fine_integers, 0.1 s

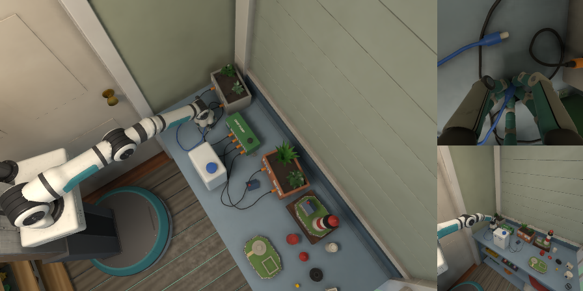R 750 302 22, 11 15 -98, 58 -82 -6, 16, tips 0 -14 146, 20 -7 146, 9 12 146, -10 16 145, -14 -6 146. Base. Camera 662 -334 1474, 7 32 -95, 95 -32 -4
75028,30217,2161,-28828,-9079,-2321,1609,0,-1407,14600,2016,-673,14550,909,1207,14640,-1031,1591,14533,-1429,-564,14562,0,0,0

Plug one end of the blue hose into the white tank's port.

74986,30157,3204,-28830,-9083,-2318,1216,0,939,12917,-1029,328,12349,-1184,-1670,11860,815,-1180,12159,1662,579,12113,7,3,1
